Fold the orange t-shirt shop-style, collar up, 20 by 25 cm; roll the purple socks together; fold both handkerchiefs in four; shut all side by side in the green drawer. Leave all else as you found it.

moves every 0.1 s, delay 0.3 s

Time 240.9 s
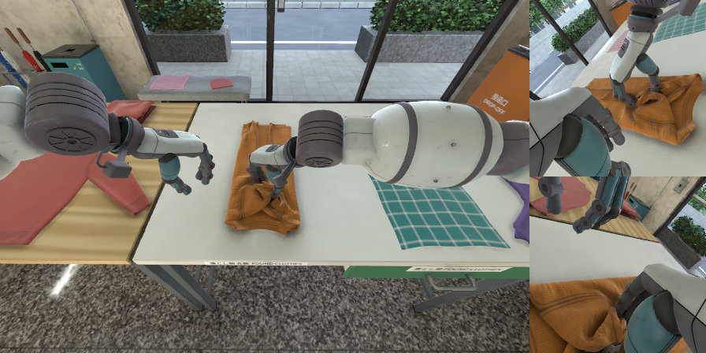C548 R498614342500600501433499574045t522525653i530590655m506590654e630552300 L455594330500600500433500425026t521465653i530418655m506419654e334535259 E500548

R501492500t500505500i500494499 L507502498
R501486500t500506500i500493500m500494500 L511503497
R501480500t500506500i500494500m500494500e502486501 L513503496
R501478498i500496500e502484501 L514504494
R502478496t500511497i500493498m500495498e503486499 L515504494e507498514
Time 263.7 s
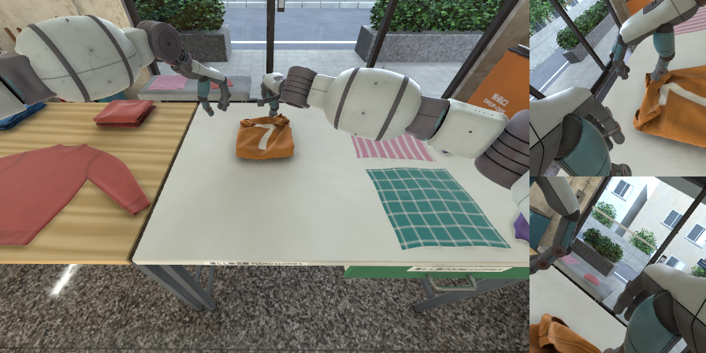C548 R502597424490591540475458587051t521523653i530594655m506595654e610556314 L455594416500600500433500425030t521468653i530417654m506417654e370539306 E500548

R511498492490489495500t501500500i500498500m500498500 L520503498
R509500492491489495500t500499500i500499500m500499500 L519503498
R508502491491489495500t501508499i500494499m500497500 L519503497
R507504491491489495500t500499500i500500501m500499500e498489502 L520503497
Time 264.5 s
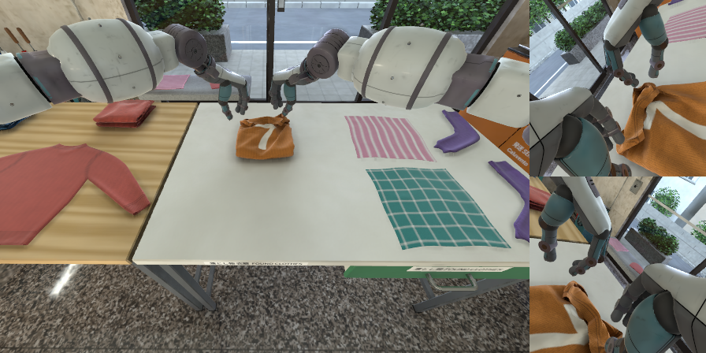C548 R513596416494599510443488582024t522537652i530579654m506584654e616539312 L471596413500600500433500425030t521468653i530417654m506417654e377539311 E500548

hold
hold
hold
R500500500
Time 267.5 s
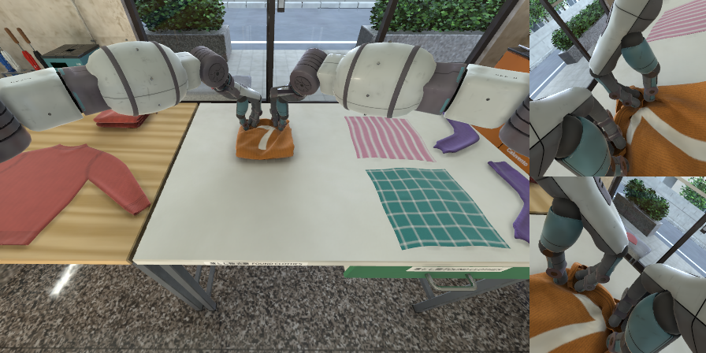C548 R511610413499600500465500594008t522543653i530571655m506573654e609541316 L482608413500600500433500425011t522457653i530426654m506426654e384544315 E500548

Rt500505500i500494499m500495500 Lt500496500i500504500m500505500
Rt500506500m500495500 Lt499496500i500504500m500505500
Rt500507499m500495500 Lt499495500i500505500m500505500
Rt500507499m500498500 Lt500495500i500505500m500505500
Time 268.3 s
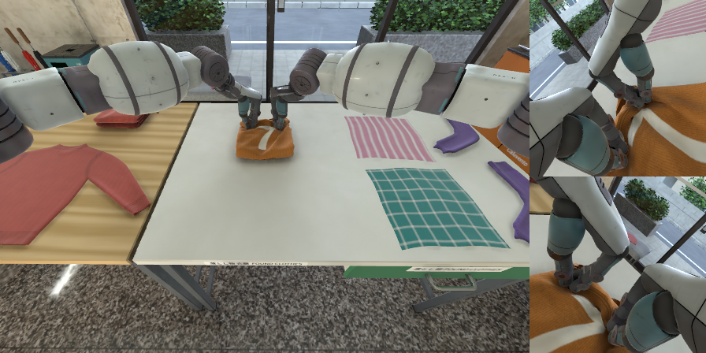C548 R511610414499600500465500594000t520551654i530563655m506562655e609541316 L482608414500600500433500425000t521450654i530434655m505436655e384544315 E500548

R500498500 L500499500t505465484i498523489m501512494
R500493502 L500494502i498524489m501510495
R500489505 L500490505
R500487507 L500488507
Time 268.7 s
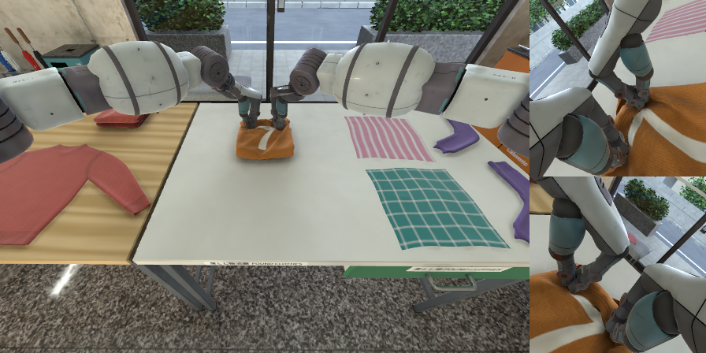C548 R511610414499600500465500594000t519555653i531562655m506561654e609541316 L482608414500600500433500425000t520446653i531436655m506439654e384544315 E500548

R501488509 L500490509
R501489512 L500491512
R500492512 L500493512
R499495507e495494503
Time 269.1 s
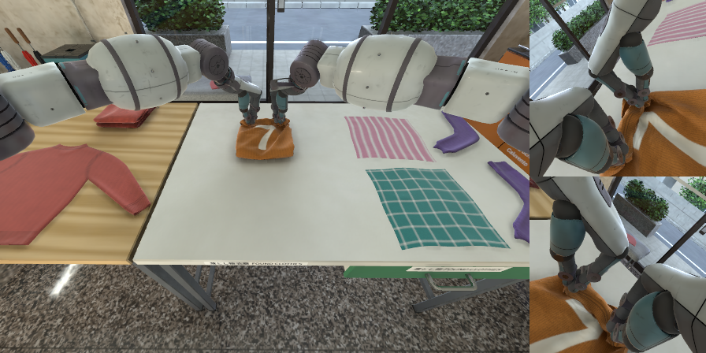C548 R511606416499600500465500594000t519555653i531562655m506561654e608540317 L482604416500600500433500425000t520445653i530436655m506440654e385543316 E500548

Lt501502501i499500500m500496501
R500499500 Lt501503500
Rt502497501i499502500m500503501 L500499500
hold
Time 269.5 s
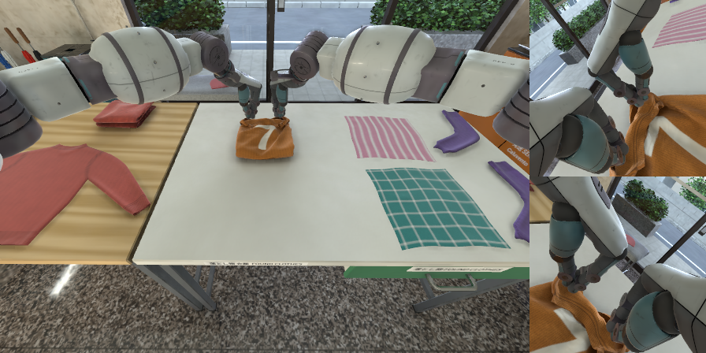C548 R511603420499600500465500594000t519555653i531562655m506561654e606538318 L482602419500600500433500425000t520445653i530436655m506440654e388542317 E500548

Lt502498500i500502499
Rt502505498i499496498m500500499 Lt502497499i500502498m500500499
Rt502506498i499495498m500499499 Lt502498500i500502499
Rt502505498i500496498 Lt501499499i500501499
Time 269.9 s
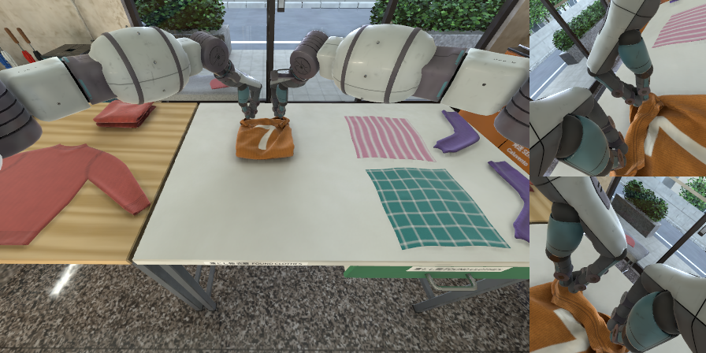C548 R511602420499600500465500594000t520553653i530565655m506563654e606537318 L482601420500600500433500425000t520449653i530435655m506436655e388542318 E500548

Rt502503499i500497499m500499500 Lt501498499i500502499
Rt502500500i500499500m500500501 Li500502499
Lt502497499m500501500
Li500503499
Rt501500500i500499500m500501500
Lt501498499
Li500502499
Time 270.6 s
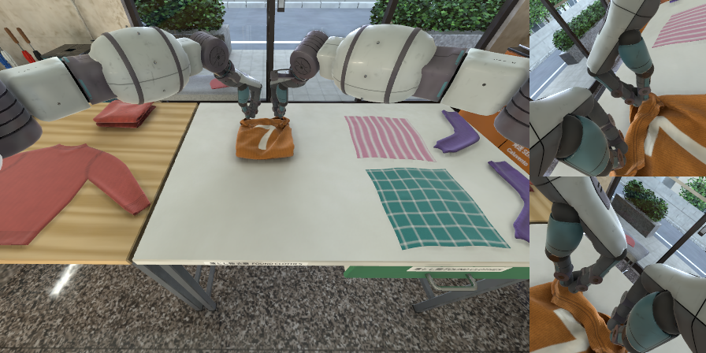C548 R511602420499600500465500594000t520552653i530565655m506563655e606537318 L482601420500600500433500425000t520448653i530435655m506436654e388542318 E500548

Rt501500499
Rm500499499 Li500502500
Rt501501499i500499499
Rt501503499
R500500498501501501500t501500500i500501499m500501500 L500500498500498499500t501500500i500499500m500499500e497496499
R501500495501503502500t501494500i500507500m500507500 L500500495500495498500t501506500i500492500m500494500
R501500491501504503500t501489501i501511501m500509501 L500499493501492497500t501511500i500489500m500491500
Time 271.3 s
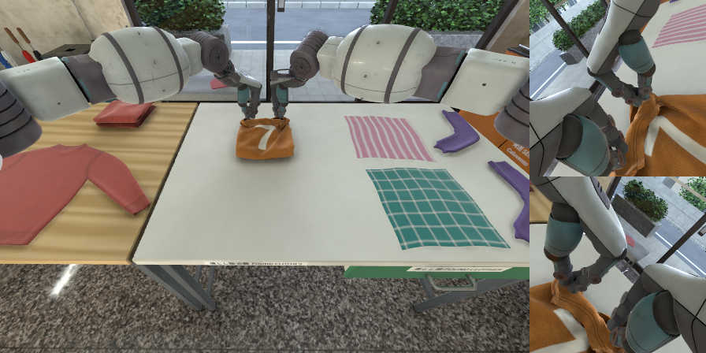C548 R511602420499600500465500594000t520551652i530565655m506564654e606537318 L482601420500600500433500425000t520449652i531435655m506436654e388542318 E500548

R500498489502504504500t501489501i500510501m500510501 L499498491501490496500t501511501m500490501
R501499488502505505500 L498499489501489495500
R502500488502505505500t500498500m500503500 L499499489501488495500t500503500m500497500
R501500488502505505500 L499500489501488495500
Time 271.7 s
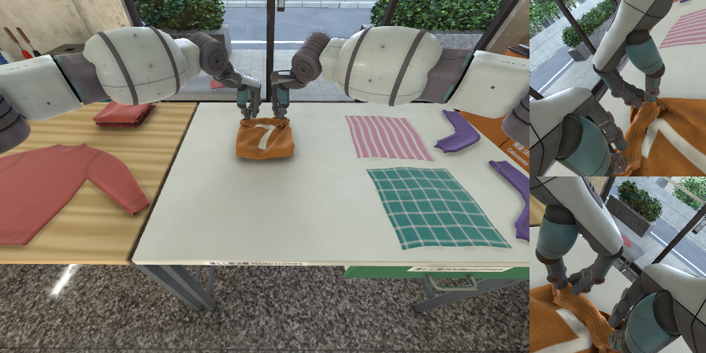C548 R511602417496600502469497595007t520544653i531573655m506571654e608538316 L483601417503600501440503420007t521456653i531427655m506430654e385540316 E500548

R501500488502505505500i500499499e512502492 L499500489501488495500t500499500i499501500
R501500488502505505500t501501500i499499499 L498500489501488495500
R501500487502505506500 L499499489501488494500
R501501487501505506500 L499500489501488495500
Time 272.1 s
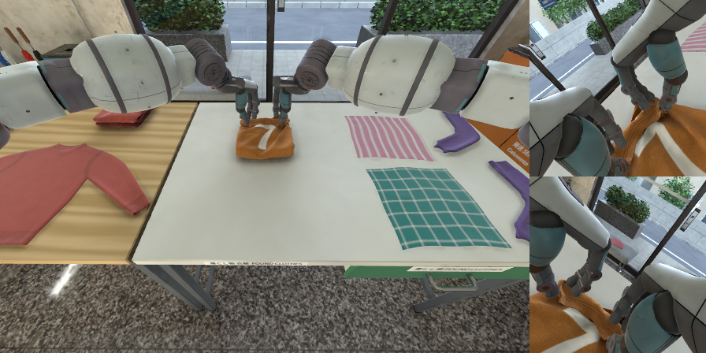C548 R511601412489599506477492597015t521540653i530576655m506575655e614540313 L482601413511599504456508411015t521460653i531424655m506425654e379540313 E500548

R502500488502505505500 L499500489501488495500e492504494
R501501488502505505500 L500500489501488495500e492504494
R501503488502505505500 L499501488501488495500e492505494
R501507491501504504500 L499505490501490496500e494508495
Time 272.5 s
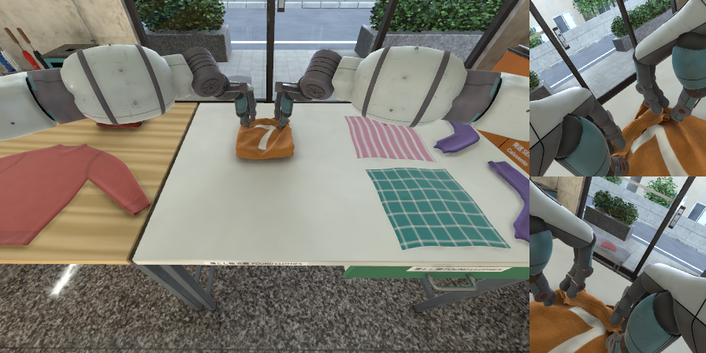C548 R512602407481598510486487598014t521541653i530575654m506575655e619543309 L482601408518598508473512404014t521459653i530425655m506425654e374543309 E500548

R500511495 L500508492500492497500
R500511500 L500512496500495498500
R500509501 L500512499
L500508500
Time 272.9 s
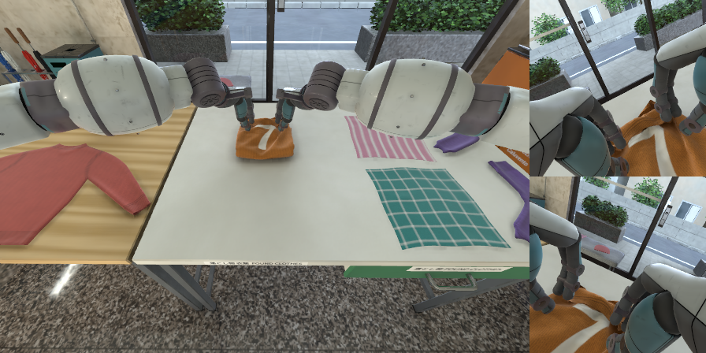C548 R512603403476596514493484598014t521541653i529575654m506575655e623546306 L482601404523597513490515402014t521459653i530425655m506425654e371545307 E500548

R500502500
hold
L500500500
L500501500
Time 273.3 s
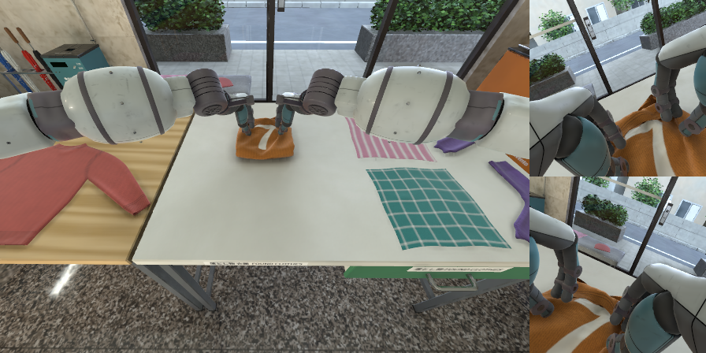C548 R512606403476596513493484599014t521541653i529575654m506575655e623548306 L482605403524596513493515401014t521459653i530425655m506425654e371548306 E500548

R500504500e499498501 L500504500
R500508500 L500508500
R499510500 L500510500
R500510500 L500509500
R500508500 L500508500
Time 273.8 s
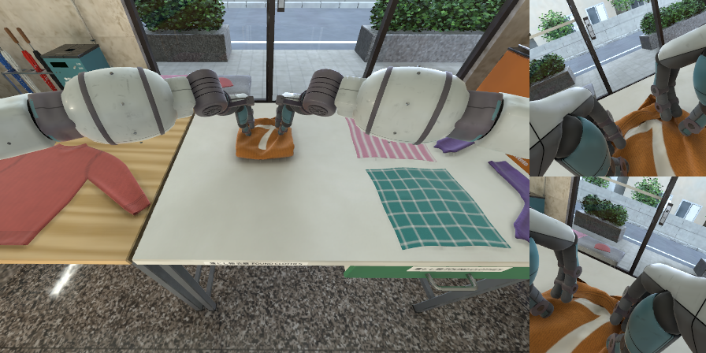C548 R512607403476596513493484599014t521541653i529575654m506575655e623548306 L482606403524596513493515401014t521459653i530425655m506425654e371549306 E500548

R500506500 L500507500
R500504500 L500504500
hold
hold
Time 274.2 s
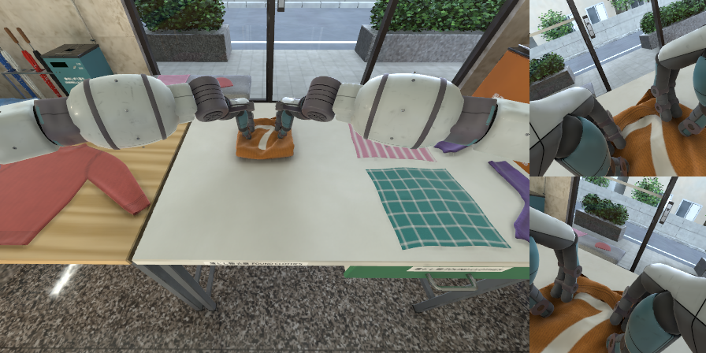C548 R512611403476596513493485599014t521541653i529575654m506575655e623550306 L482610403524596513493515401013t521459653i530425655m506425654e371551306 E500548

Lt501500500
L500501500
R500502499502501500500 L500503499502499500500
R500504499504501501500t500499501 L500504499504499499500t500501500m499499500
R500504499504501501500 L500504499e498502498
Lm499499501
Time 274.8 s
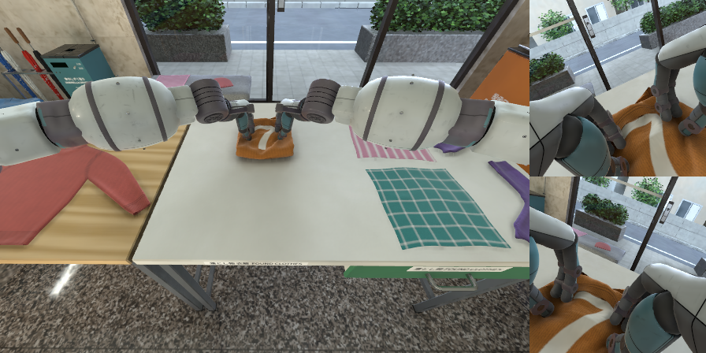C548 R512612403476596513493484599014t521541653i529575654m506575655e623551306 L482611403524596513493515401013t521459653i530425655m506425654e371552306 E500548

hold
hold
Rt500499500 Lt500502501
Lm501500500
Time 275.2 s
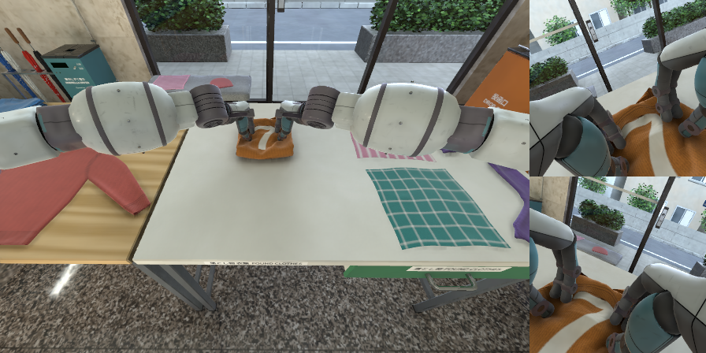C548 R512613403475595518494480598014t521541654i529575654m506575655e624553305 L482611403524595517494519402013t521458653i530425655m505424654e371553305 E500548

R500501501499500500500t500497500i500501500m500502500 L500502501t500504501i500498500m501498500
R500501503498500499500t500493500i500505500m500505500 L500502503499500500500t500509501i500494500m501494500
R499501504497499499500t500488500i500508500m500508500 L500502504497500501500t500514501i500491500m500489500
R499501505497499500500t500484500i500511500m500510500 L501502504497501501500t500518500i500488500m500486500
R500501505497499500500t500480499i500511500m500513500 L501503504497501500500t500521499i500486499m500483499
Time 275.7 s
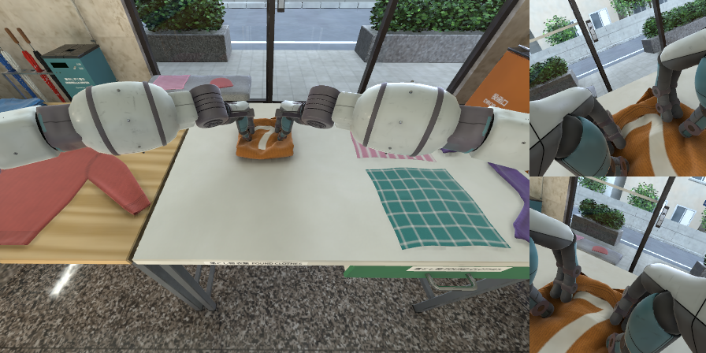C548 R512613403475595517494481598015t521541653i530576654m506576655e624553305 L482611403524596517494519402015t521459653i530424655m506424655e371553305 E500548

R500501504t500479499i500511500m500516500 L501503504497501500500t500522499i500488500m500483499
R499501503498500500500t500478498i500511500m500517499 L500503503t500523498i500489500m500483498
R499502504498500500500t500479499i500511501m500511500e497495503 L500503503498500500500t499523498i500490500m500483498
R499502504498499500500t499480498i500511500m500508500 L500503503498500500500t499522498i500487500m500484499
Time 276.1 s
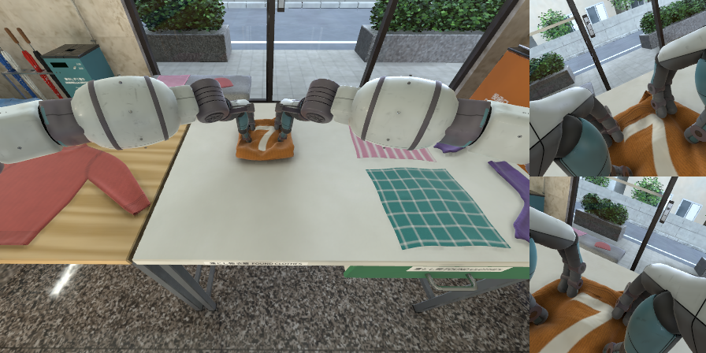C548 R511613405476596513493485599043t522525652i530588654m506589654e622551307 L482611405524596513493515401046t522475653i530410654m506407654e372551307 E500548

R500501504t499485499i500509500m500505501 L500503504498500501500t499518499i500489500m500492501
R500501504499500500500t499492499m500503500 L500503504t499505501i500502500m500500502
R500501504499500500500t499504503i500495500m500497500 L501503504499501500500t499484502i500513499m500508501
R499501504499500499500t500519503i500487499m500493499 L500502503499501500500t500468501i500521498m500512500
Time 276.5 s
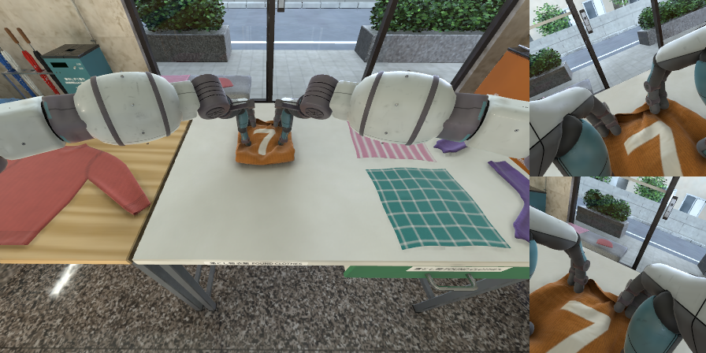C548 R511613406476597510492488599080t522502651i530602655m506604654e621549308 L482611406524597509493511401087t522499651i530396655m506386652e373550308 E500548

R499501504t500532502i500480498m500490499 L500502504t501459498i500522497m500513499
R500502504500500500500t501535498i500481497m500490498 L500503505500500500500t501470497m500511499
R500502504t500522497i500488498m500491499 L501502505t500486498i500510499m500511500
R500501504499500500500t500509498i500492500m500490500 L501501504499500500500t499499500m500509500
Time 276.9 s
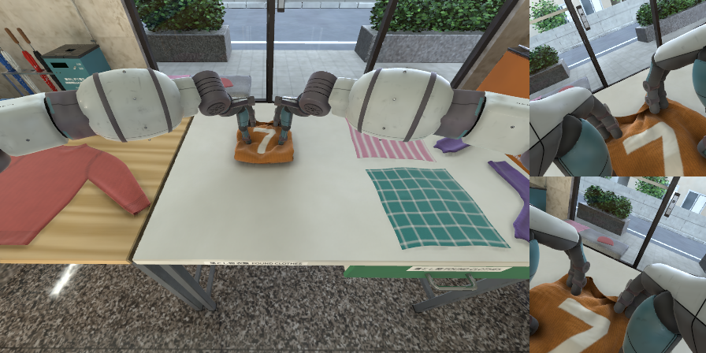C548 R511612407477597508492490599070t522507653i530596654m506601654e619549309 L482611407523597507492509401060t522483653i530410653m506395654e375550309 E500548

R499500504t499500500m500491501 L500500503t499504501i500503501m500507501
R500499504t499496501 L500500503t499504501
R500500504500499500500i500499501m500495500 L500501504t499504501i500501501m500503501
R500500504i500499501m500496500 L500501504499500500500t499503501
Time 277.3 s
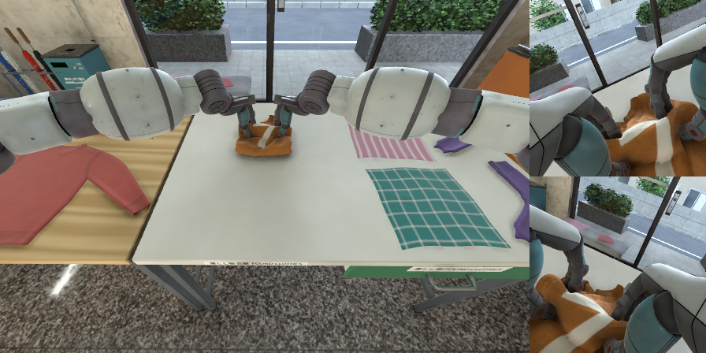C548 R511613409477597506492492599030t523534651i530580653m506589653e618549310 L483612409523597506492508401029t523464651i530422652m506408653e376550310 E500548

R500501504499500500500t500498500 L500501504t499503501i500500501m500502500
R500501503t500499501 L500501503
Rm500498501
R499500501t499499501 Lm500501500
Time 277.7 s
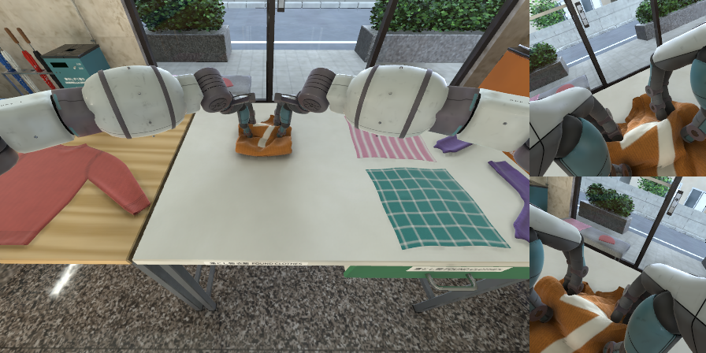C548 R511613410477597506491492599030t522530652i530578654m506582654e617548310 L483612410523597505492507401031t522469652i530423653m506411654e377549310 E500548

Rt499500500
Rt499501500i500499501m500498500
Lt500501500
R500501500
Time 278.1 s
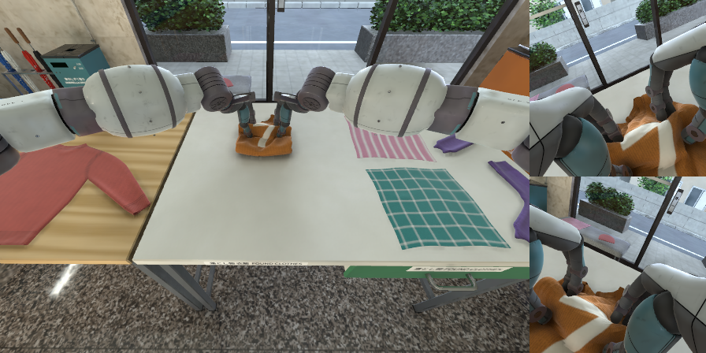C548 R511613411477597505491492599030t522528653i530577654m506580655e617548311 L483612411523597505492507401032t522470653i530423654m506412654e377549311 E500548

Rt500502500i500498500m500498500
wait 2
R500496500t500502500 L500496501
R500491500i500503500m500502500 L500491501t499500500i500496500m500501500e500492501
R500485500t500503500i500507500m500504500 L500485500t499499500i500493500m500502500
